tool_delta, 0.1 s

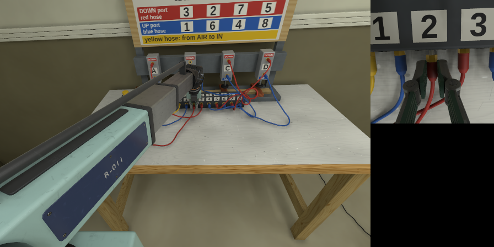R 24 521 809, 1 95 33, 100 0 -3, 14. Base. Camera 563, -3 62 78, 100 5 0

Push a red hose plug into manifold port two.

R513500504500500500486 B500500500
